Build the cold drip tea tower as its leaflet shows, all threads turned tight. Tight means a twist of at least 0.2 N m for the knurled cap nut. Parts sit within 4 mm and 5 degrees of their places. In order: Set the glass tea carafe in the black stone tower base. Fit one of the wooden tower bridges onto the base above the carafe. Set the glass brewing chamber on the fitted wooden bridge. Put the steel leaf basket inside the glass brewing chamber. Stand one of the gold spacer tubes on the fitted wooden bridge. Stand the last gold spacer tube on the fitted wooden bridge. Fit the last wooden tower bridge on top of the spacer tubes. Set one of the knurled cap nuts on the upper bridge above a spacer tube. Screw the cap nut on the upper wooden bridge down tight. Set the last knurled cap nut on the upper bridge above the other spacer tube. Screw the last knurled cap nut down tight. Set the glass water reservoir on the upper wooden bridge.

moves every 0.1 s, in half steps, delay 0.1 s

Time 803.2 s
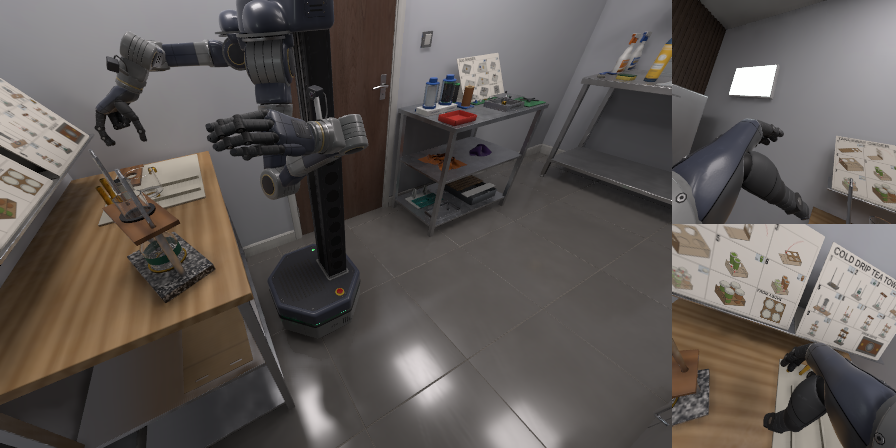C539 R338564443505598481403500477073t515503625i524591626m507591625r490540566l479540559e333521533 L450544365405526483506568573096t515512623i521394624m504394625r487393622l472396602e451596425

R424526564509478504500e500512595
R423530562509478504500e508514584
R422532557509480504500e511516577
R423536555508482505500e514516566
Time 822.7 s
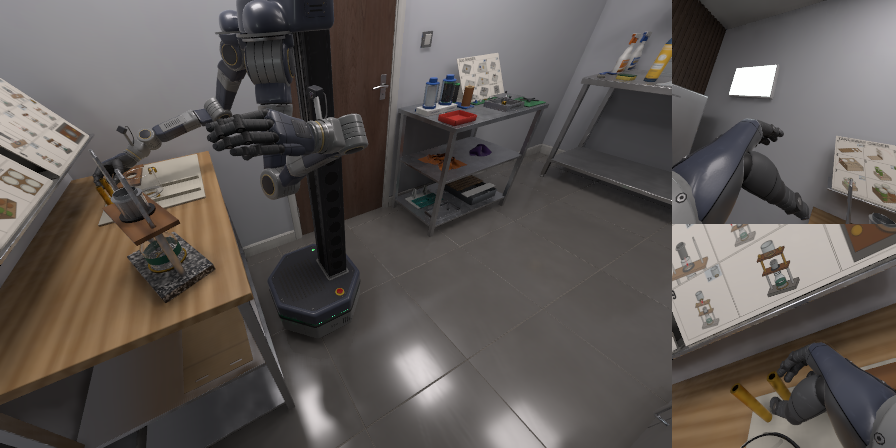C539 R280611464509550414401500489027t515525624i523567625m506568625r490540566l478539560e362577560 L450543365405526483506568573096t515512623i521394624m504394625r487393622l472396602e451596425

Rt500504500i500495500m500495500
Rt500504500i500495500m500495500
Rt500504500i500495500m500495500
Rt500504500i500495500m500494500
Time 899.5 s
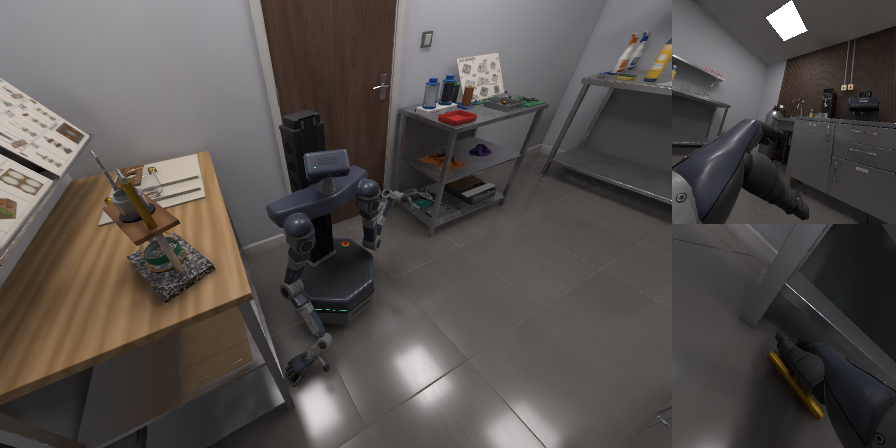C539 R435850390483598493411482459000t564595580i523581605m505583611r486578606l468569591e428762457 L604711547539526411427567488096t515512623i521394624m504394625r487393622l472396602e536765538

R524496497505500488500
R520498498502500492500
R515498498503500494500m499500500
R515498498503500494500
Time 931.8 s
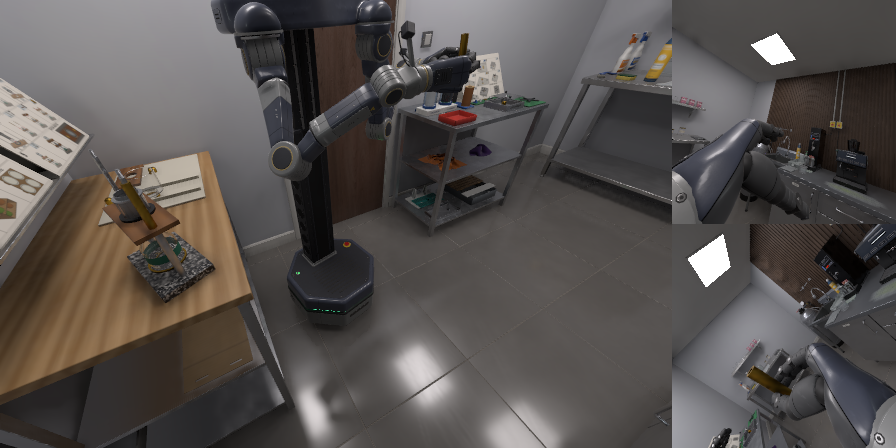C539 R575528448556496583582495444012t515531624i524558625m507558625r490543556l478542551e460576416 L607544536532526409426567493096t515512623i521394624m504394625r487393622l472396602e538597532

B503496460
B504495455
B504495450
B504494445
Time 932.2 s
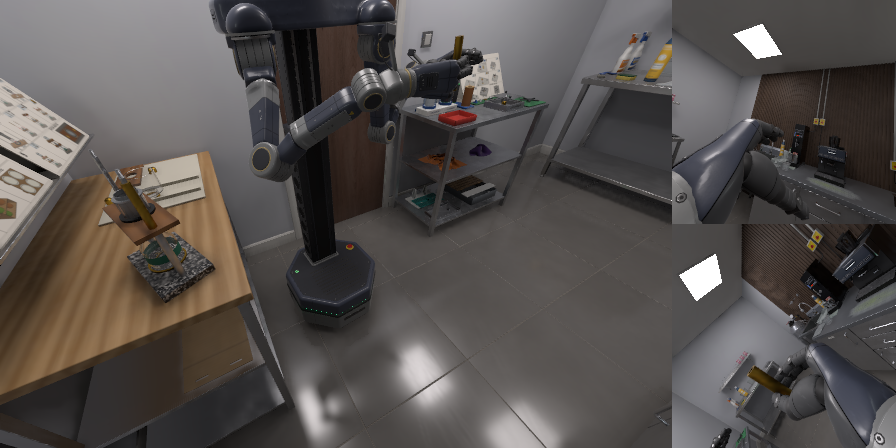C539 R565528432567496574574495433012t515531624i524558625m506558625r490543556l478542551e446576416 L608544515519526405426567503096t515512623i521394624m504394625r487393622l472396602e539597521

B505494441
B506493437
B506493433
B505493430
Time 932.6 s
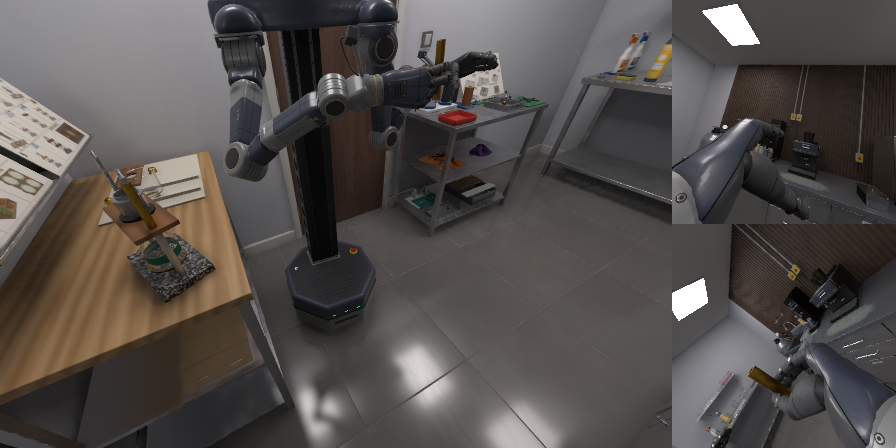C539 R546528412580496560560495420012t515531624i524558625m506558625r490543556l478542551e426576420 L604544485500526403428567518096t515512623i521394624m504394625r487393622l472396602e538597505

B505492427
B506492424
B507492422
B507491420
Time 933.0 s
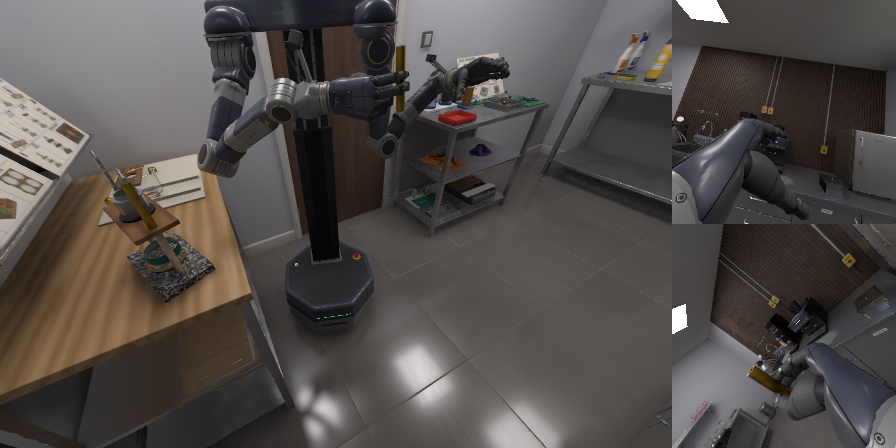C539 R519528394592496539539495408012t515531624i524558625m506558625r490543556l478542551e405576429 L593544452478526406434567534096t515512623i521394624m504394625r487393622l472396602e533597486

B506491418
B506491417
B507491417
B507491417
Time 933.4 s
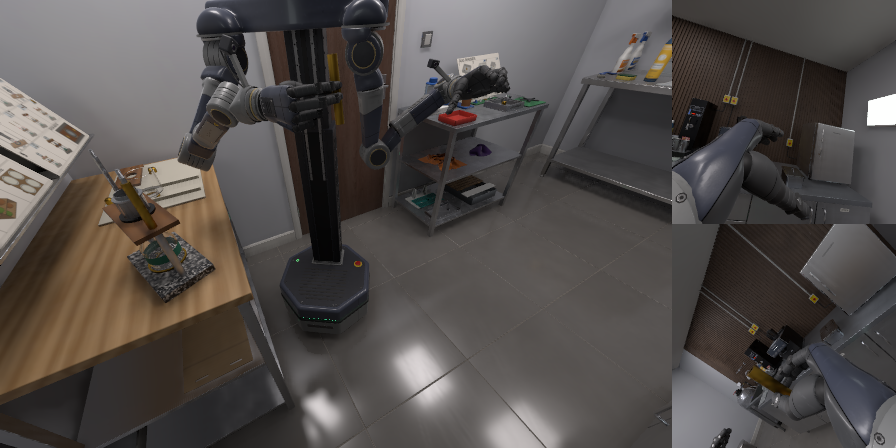C539 R486528382599496515515495401012t515531624i524558625m506558625r490543556l478542551e384576445 L571544419455526415445567549096t515512623i521394624m504394625r487393622l472396602e523597467

B506491416
R499498503 B506491417
B507492418
B507492419
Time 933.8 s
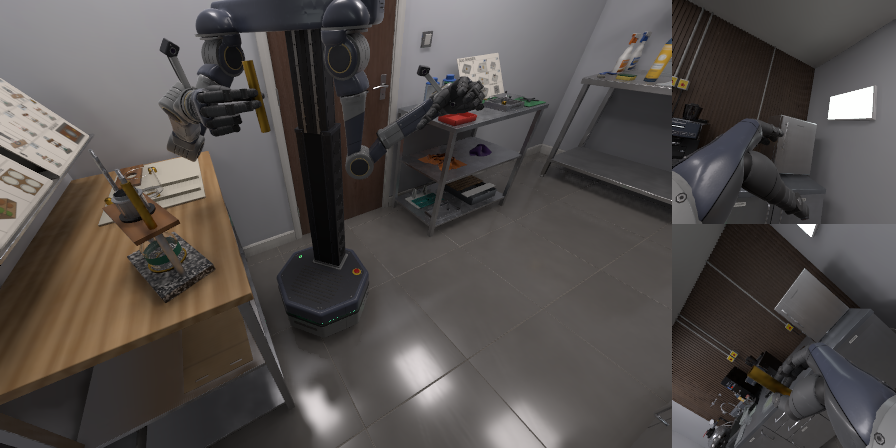C539 R450528379599496489489495401012t515531624i524558625m506558625r490543556l478542551e368576466 L543544393434526429460567562096t515512623i521394624m504394625r487393622l472396602e508597452

B506491421
B506491423
B506492426
B506493429
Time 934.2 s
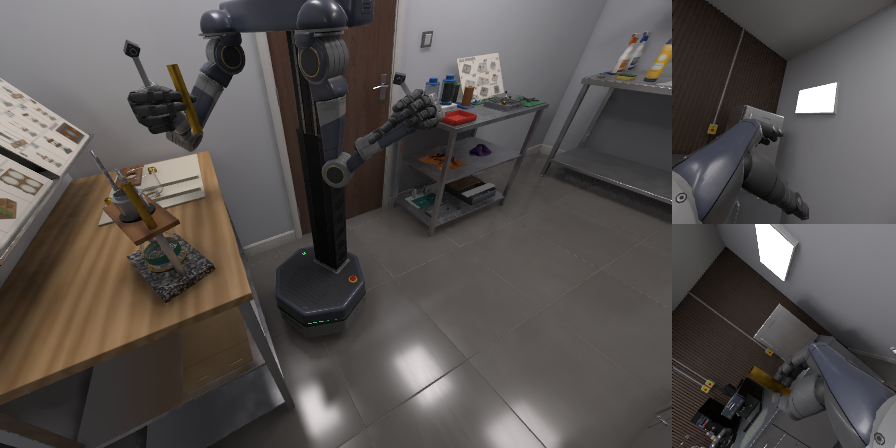C539 R417528385594496466466495406012t515531624i524558625m506558625r490543556l478542551e358576489 L510544376419526447476567570096t515512623i521394624m504394625r487393622l472396602e490597442

B505493432
B505493436
B505494440
B505494444
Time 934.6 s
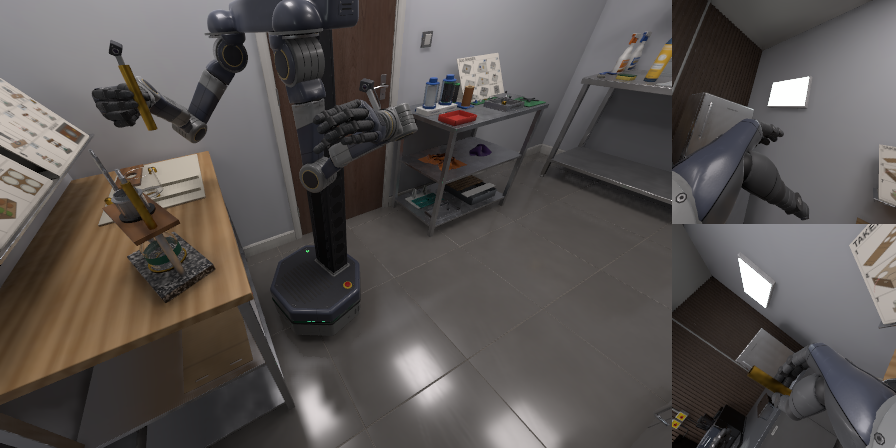C539 R392528395585496448448495415012t515531624i524558625m506558625r490543556l478542551e354576509 L481544368410526464490567573096t515512623i521394624m504394625r487393622l472396602e475597436

B504494448
B504495453
B504496458
B503496463
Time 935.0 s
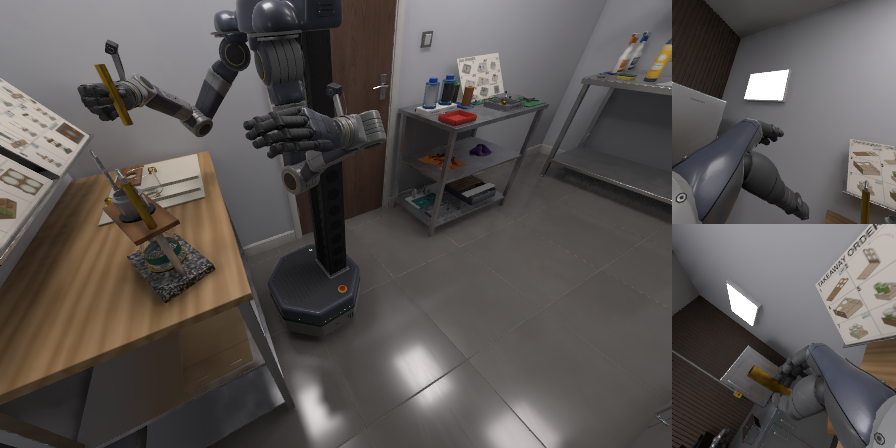C539 R374528406576496436435495424012t515531624i524558625m506558625r490543556l478542551e354576524 L458544366406526478501567574096t515512623i521394624m504394625r487393622l472396602e462597434

B502497469
B502498475
B502498480
B501498486
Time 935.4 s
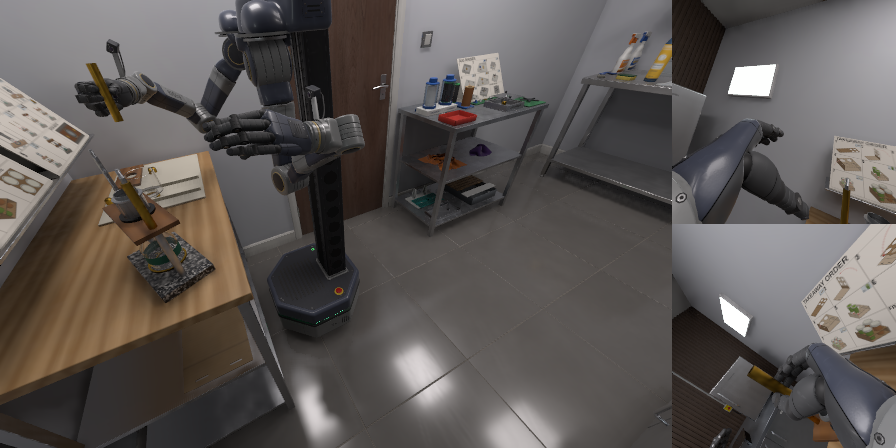C539 R365528413571496430429495429012t515531624i524558625m506558625r490543556l478542551e355576533 L446544366404526486507567574096t515512623i521394624m504394625r487393622l472396602e456597434

B501499492
hold
hold
hold
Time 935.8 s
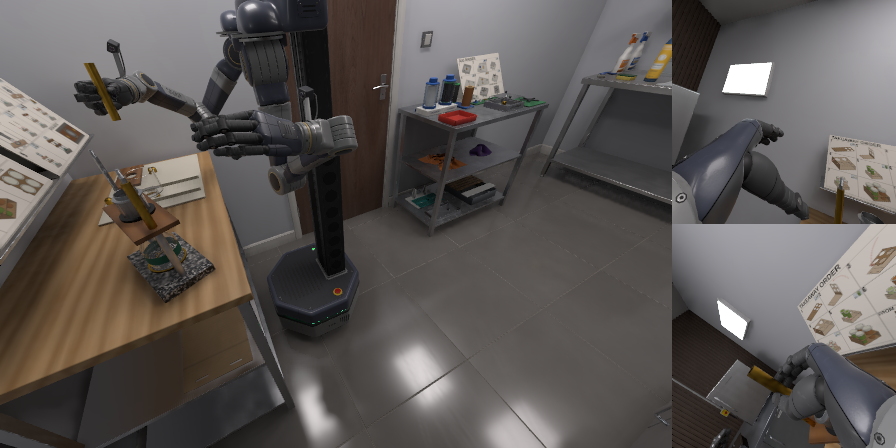C539 R364528414570496429428495430012t515531624i524558625m506558625r490543556l478542551e355576534 L444544366404526487508567573096t515512623i521394624m504394625r487393622l472396602e454597434

hold
hold
R492498491
R482500473503500501500
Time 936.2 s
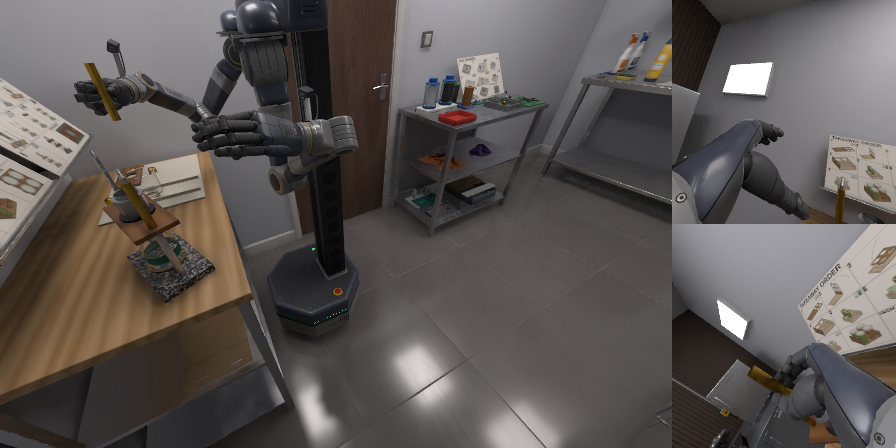C539 R363528413570496429428495430012t515531624i524558625m506558625r490543556l478542551e355576533 L444544367404526487508567573096t515512623i521394624m504394625r487393622l472396602e454597434

R470504453507498500500
R462508439510496501500
R465512444510496501500
R472518456509496499500
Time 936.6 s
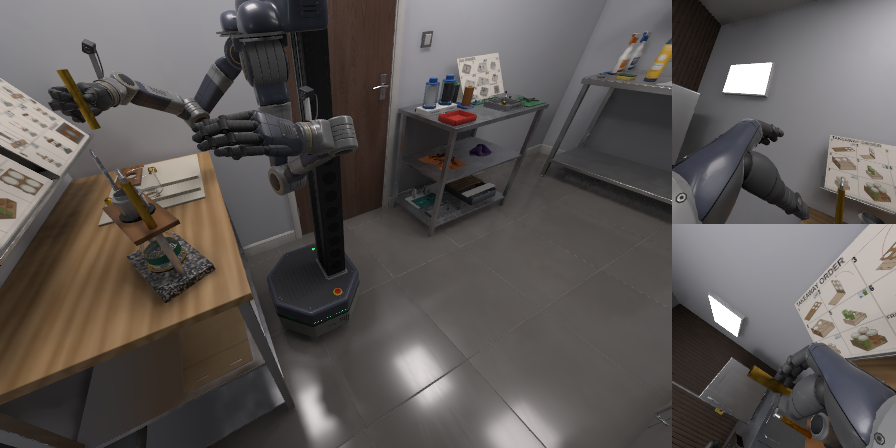C539 R355530401572501431431499428012t515531624i524558625m506558625r490543556l478542551e350568524 L444544366404526487508567574096t515512623i521394624m504394625r487393622l472396602e454597434

R482522473
R491524489
R497514499
hold
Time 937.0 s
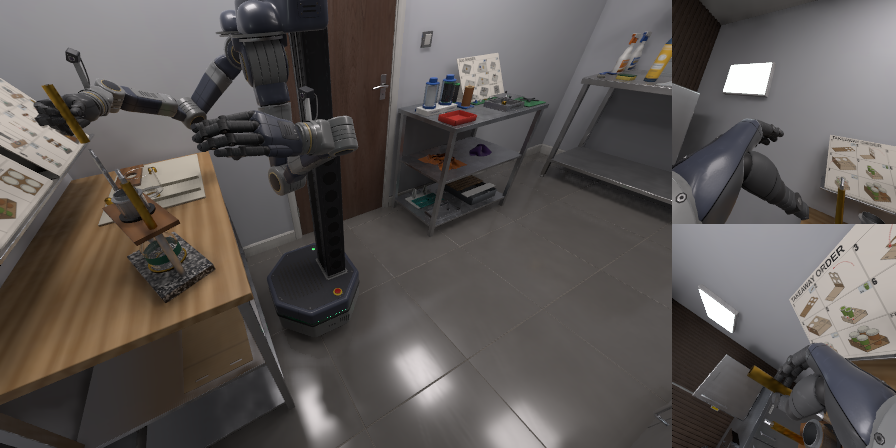C539 R352535397573502431431501427012t515531624i524558625m506558625r490543556l478542551e351568520 L444544366404526487508567574096t515512623i521394624m504394625r487393622l472396602e454597434

hold
R501498502501500502500
hold
hold
hold
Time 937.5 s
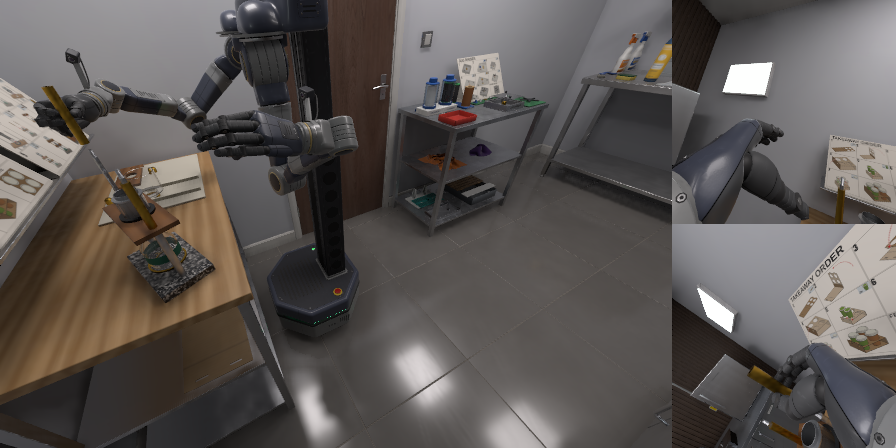C539 R352535397572503431431501428012t515531624i524558625m506558625r490543556l478542551e351568520 L444544366404526487508567574096t515512623i521394624m504394625r487393622l472396602e454597434

hold
R503498505
R504496507
hold
R500498504t502523492i498488495m500488494
